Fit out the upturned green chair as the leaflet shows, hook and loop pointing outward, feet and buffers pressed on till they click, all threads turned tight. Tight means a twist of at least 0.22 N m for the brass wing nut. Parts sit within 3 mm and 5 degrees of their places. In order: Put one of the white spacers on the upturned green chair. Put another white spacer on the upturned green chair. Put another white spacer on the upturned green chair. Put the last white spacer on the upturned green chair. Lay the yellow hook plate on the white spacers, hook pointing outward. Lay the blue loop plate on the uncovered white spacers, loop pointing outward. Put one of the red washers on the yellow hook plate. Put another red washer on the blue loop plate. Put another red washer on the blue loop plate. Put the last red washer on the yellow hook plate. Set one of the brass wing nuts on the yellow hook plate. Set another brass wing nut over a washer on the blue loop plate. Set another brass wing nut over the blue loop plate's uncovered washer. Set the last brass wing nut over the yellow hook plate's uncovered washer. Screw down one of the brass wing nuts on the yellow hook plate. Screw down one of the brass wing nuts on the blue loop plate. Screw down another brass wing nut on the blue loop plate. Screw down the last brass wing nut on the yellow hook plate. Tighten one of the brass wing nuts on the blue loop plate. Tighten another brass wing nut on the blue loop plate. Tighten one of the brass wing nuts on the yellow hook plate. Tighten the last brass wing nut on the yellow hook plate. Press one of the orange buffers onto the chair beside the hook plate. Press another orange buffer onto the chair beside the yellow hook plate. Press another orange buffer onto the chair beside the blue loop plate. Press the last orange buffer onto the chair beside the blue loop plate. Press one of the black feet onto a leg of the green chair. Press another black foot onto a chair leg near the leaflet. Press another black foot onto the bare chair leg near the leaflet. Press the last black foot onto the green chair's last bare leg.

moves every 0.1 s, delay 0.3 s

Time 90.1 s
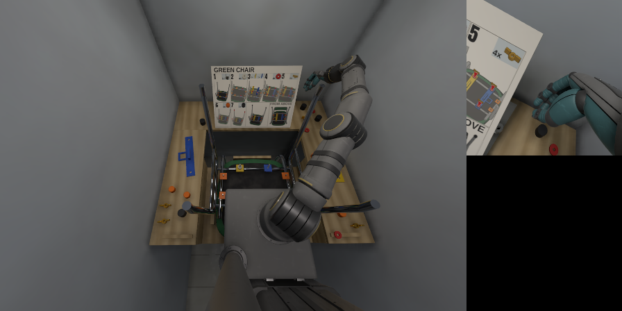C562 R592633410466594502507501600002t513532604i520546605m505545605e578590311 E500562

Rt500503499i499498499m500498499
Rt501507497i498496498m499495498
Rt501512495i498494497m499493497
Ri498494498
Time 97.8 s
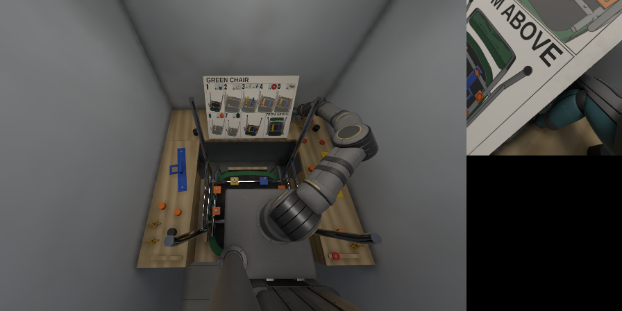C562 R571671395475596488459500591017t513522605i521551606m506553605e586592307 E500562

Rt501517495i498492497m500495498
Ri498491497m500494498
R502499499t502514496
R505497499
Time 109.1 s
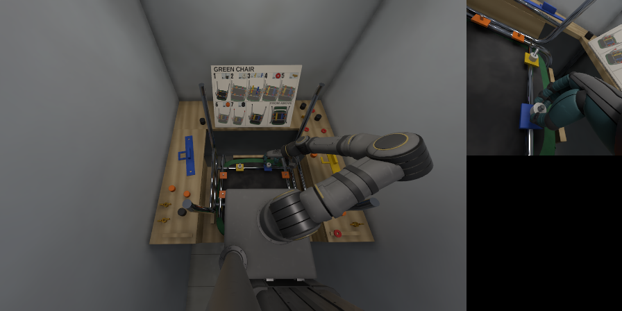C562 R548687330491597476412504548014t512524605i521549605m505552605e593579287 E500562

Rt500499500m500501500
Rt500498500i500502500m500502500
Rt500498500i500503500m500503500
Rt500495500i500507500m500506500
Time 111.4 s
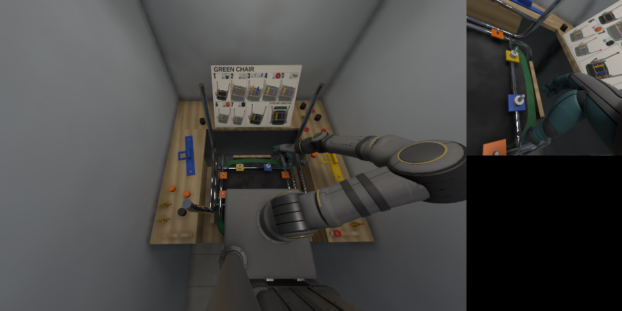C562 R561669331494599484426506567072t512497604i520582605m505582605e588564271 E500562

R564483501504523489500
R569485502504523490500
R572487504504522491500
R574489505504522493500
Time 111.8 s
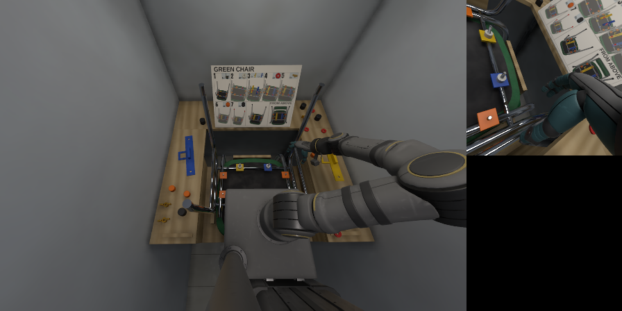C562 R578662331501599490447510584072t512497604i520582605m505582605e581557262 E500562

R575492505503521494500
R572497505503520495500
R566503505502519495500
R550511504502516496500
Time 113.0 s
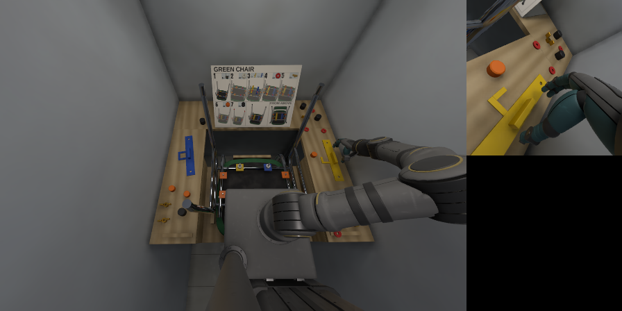C562 R626661335513599492498508600072t512497604i520582605m505582605e587562264 E500562

R500523501
R500524501
R500520501
R500516501t500504500i500497500m500497500
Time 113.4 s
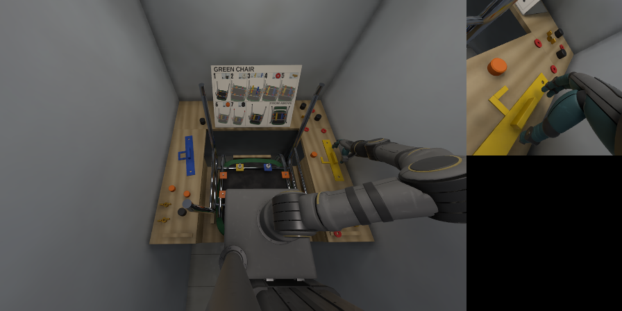C562 R626664335513599492498508600072t512497604i520582605m505582605e588564265 E500562

R500510501t500506500i500495500m500495500
R500506500i500495500m500495500
R500503500t500505500i500495500m500495500
Rt500505500i500495500m500495500
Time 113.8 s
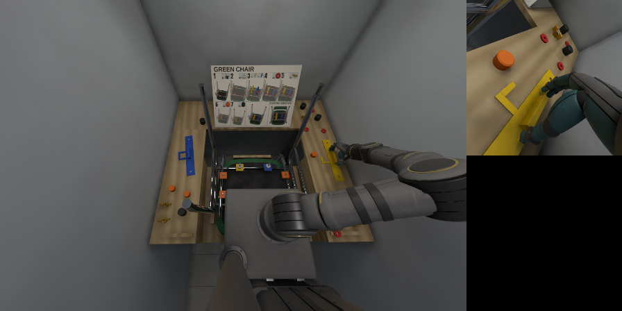C562 R626671335513599492498508600069t513499604i520580605m505580605e591567265 E500562

Rt500501500i500495500m500495500
Ri500495500m500495500
Rt500507500i499497500m500498500
Rt501519499i499494500m500494499
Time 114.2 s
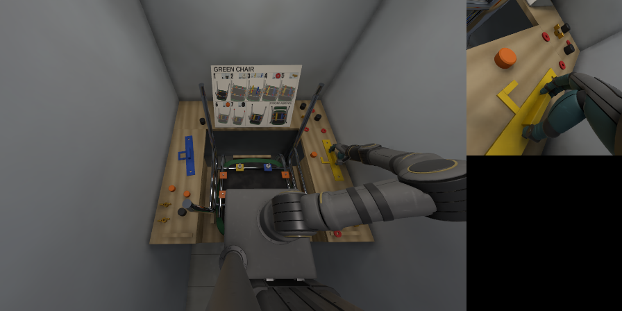C562 R626672335513599492498508600058t513504604i520574605m505574605e592568266 E500562

Rt502530496i499489499m500490498
Rt502530496i499487500m500488498
Rt502530495i499485499m500485497
Ri498484499
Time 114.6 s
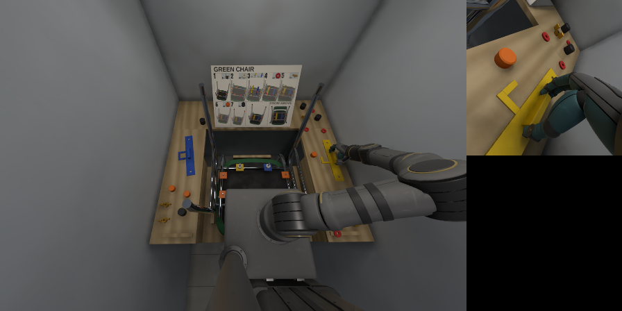C562 R626672335513599492498508600055t513505604i520573605m505573605e592568266 E500562

R500499501i498490499m500482497
R499491502500501500500i499497500m501479496
R498480505500502500500
R493469513500505500500
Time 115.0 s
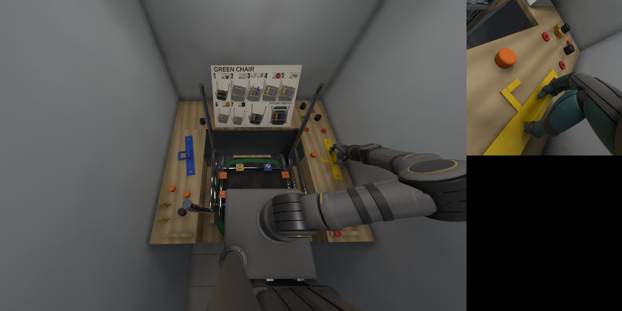C562 R626672335513599493498508600047t513509604i520563605m504576605e592568265 E500562

R487462521500509499500
R478460531499511499500
R472462538499512500500
R472468541500511500500t499525495
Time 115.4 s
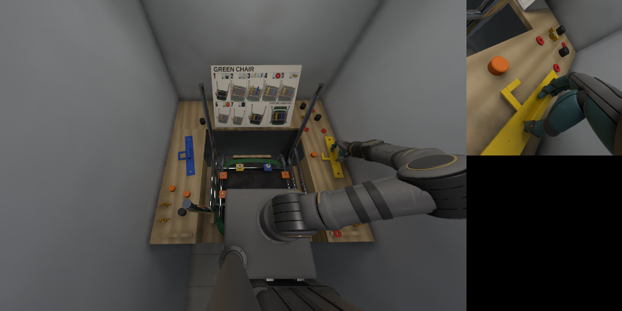C562 R625666337513599492501508600047t514510605i521563605m504576605e590565266 E500562

R477474539501511500500
R486482532501509500500
R492489523501508500500
R496494514
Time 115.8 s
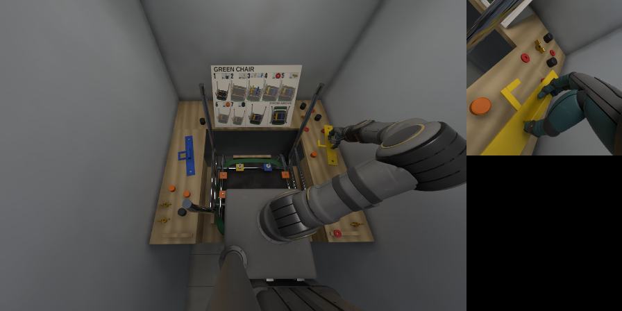C562 R617655348512599490513509599047t514510605i521563605m504576605e578557275 E500562

hold
hold
hold
R500500500
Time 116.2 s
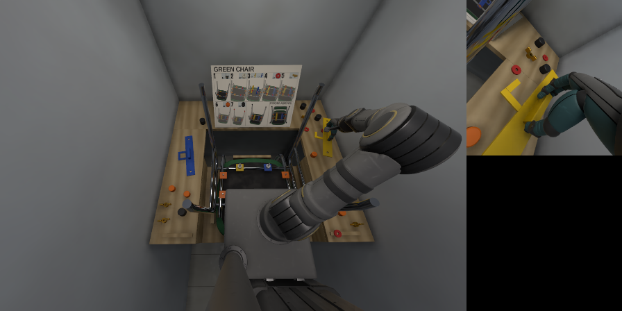C562 R614651355511599490521508597047t513510604i521563605m504576605e571555281 E500562

hold
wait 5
B496500500
B485500500
R500499499 B469500500
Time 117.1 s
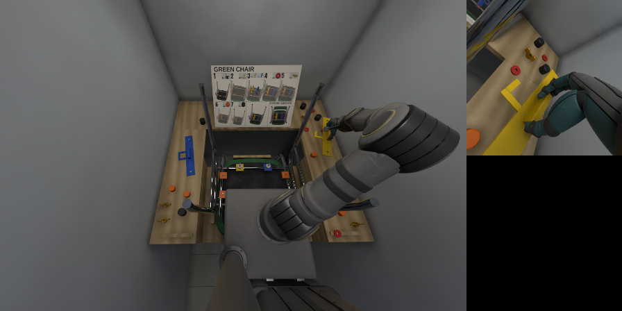C562 R614651355511599490522508597047t513510604i521563605m504576605e571555282 E500562

B455499499
B446499499
B444499499
B448500500
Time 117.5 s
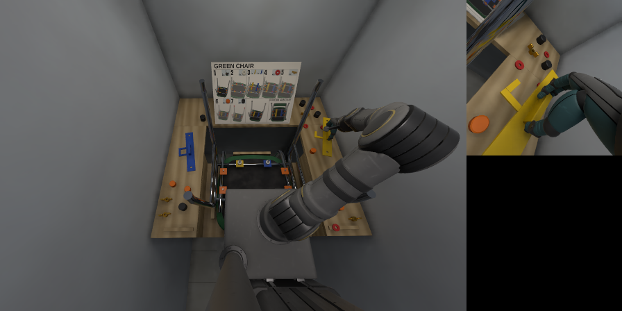C562 R610652353511599489522508597047t513510604i521563605m504576605e566555282 E500562

B458500500
Rt499525495i498498499 B472500500
B487500499
hold
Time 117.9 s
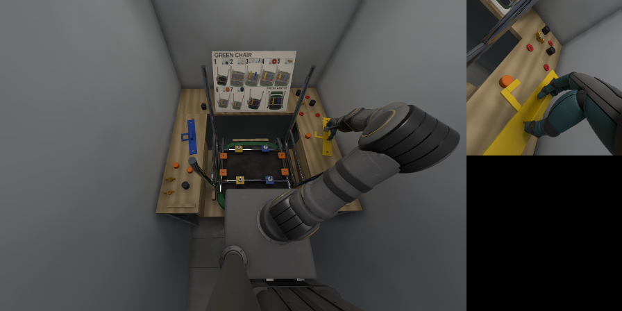C562 R615650362511599490522507597047t513510604i521563605m504576605e572554291 E500562

hold
hold
hold
hold
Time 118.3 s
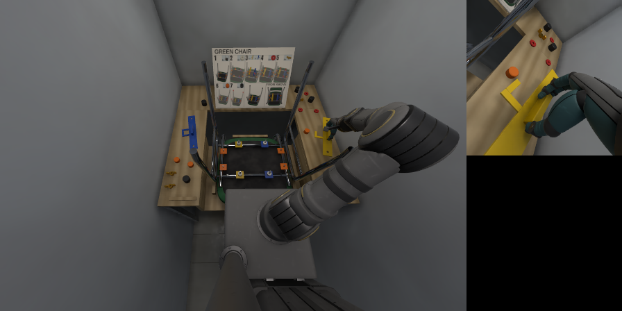C562 R613649360511599490523508597047t512510604i520563605m504576605e569553287 E500562

hold
R490500499500499500500
R478500497501497500500
R461501495501496500500
R448502493502496500500
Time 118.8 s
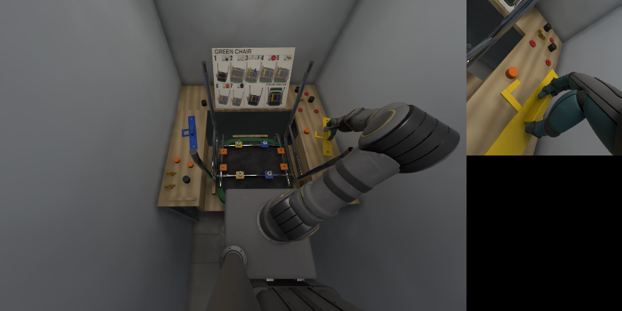C561 R611648360511599490523508597047t512510604i520563605m504576605e567552288 E500562

R437504493502496500500
R431506493502497500500
R429509493502496500500
R429512493502496500500
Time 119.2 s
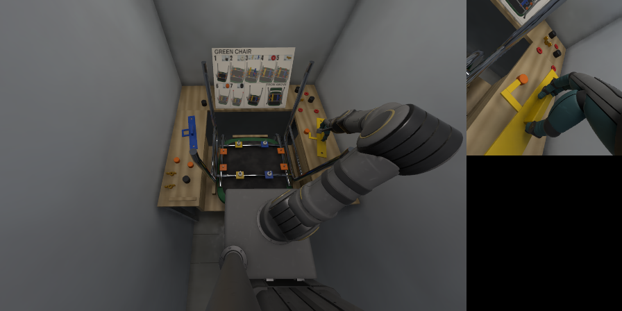C561 R602649359511599491520506598047t512510604i520563605m504576605e563550286 E500562

R430515494501496501500
R430518495500496501500
R430520496500495501500
R430520495499495501500
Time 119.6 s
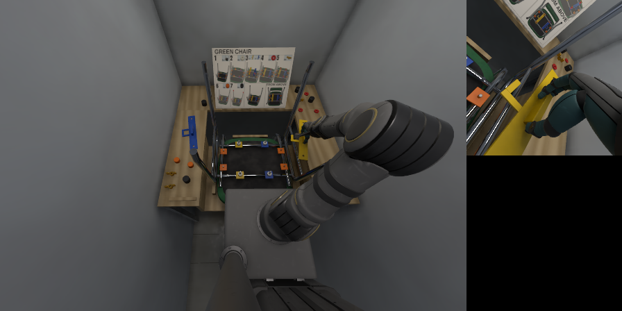C561 R580651357512599494516504599047t512510604i520563605m504576605e554546284 E500562

R430518494498494501500
R430516493497494501500
R430513492497494501500e475503509
R431511490497495500500e475503508
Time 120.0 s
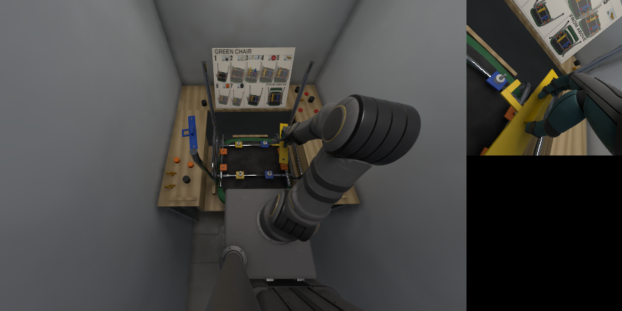C561 R558657356511599495511503599047t512510604i520563605m504576605e545545288 E500562

R430509489497495500500e475504507
R430510488496495500500e475505508
R434513488496495500500
R441516488496496500500
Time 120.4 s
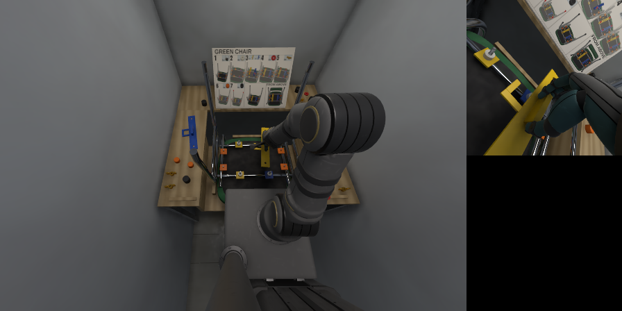C561 R536662354511599493505506600047t512510604i520563605m504576605e537546291 E500562

R455519491497497500500
R470519493
R484514496
R493507498500499501500
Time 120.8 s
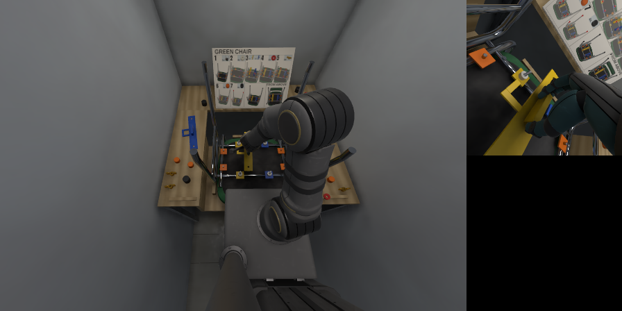C561 R514667349512599490499510599047t512510604i520563605m504576605e530549294 E500562

hold
hold
R501500501
hold
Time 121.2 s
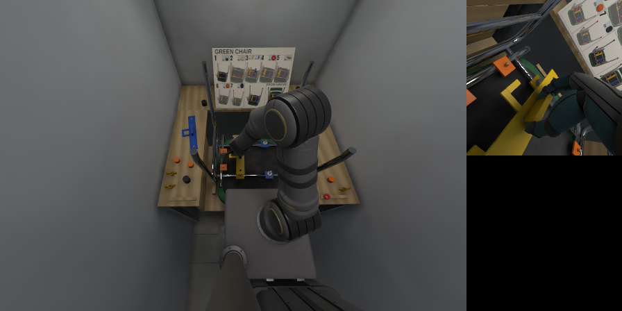C561 R507672347513599489497512599047t512510604i520563605m504576605e526552298 E500562

hold
R501501500501499500500
R501503499501498500500
R501504499
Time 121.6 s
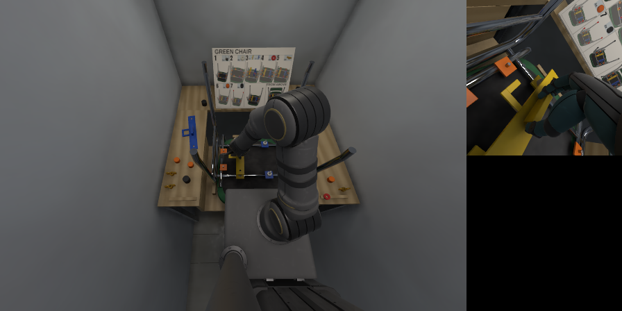C561 R506672347512599489497512599047t512510604i520563605m504576605e526552298 E500562

hold
R501503500
R500504500
R500505500
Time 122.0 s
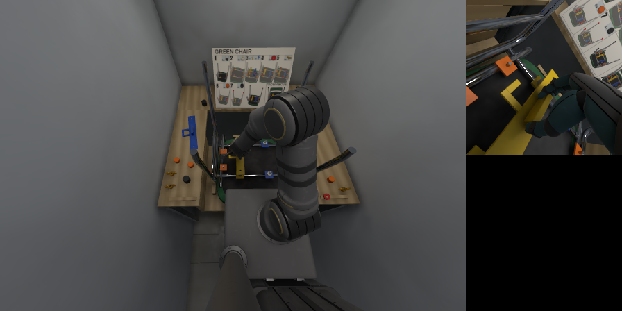C561 R507673347512599490495511599047t512510604i520563605m504576605e526553299 E500562

R500505500
R501504500
hold
R501501500t502525495m502478496
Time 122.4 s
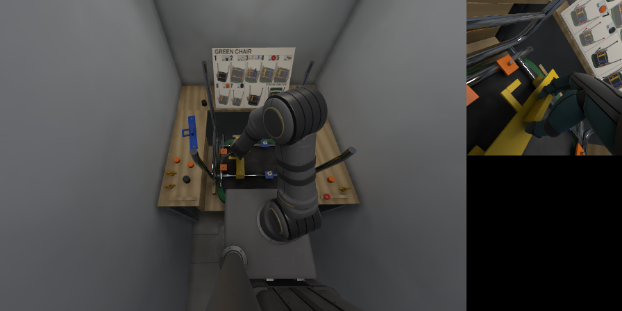C561 R507674347513599490495511599047t512510604i520563605m504576605e525554300 E500562

hold
hold
hold
hold
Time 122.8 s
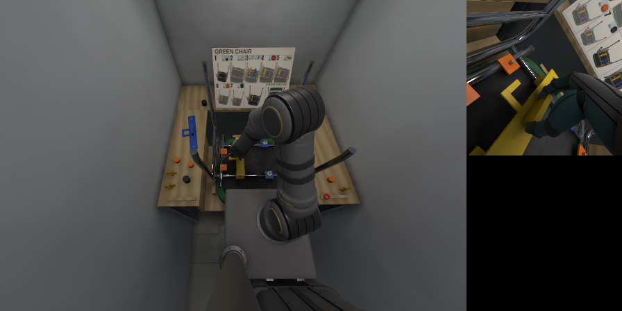C561 R507676347512599490495511599047t511510604i520563605m504576605e525554301 E500562

hold
hold
R501498501
hold
hold
R501499500
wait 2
